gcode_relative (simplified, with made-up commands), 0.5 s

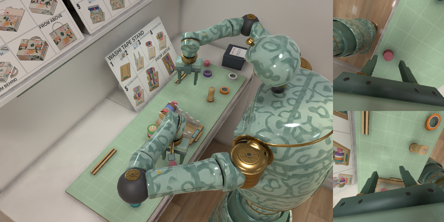R 501 -179 142, 0 0 -100, -92 -39 0, 60. L 363 177 68, -1 0 -100, 97 24 -1, 60. Base. Camera 36 753 1048, 36 -58 -73, -85 -53 0

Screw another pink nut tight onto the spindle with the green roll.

T2 G91 G1 X-0.4 Y-0.2 Z-30.6 A0.0 B0.1 C4.2 S60.3
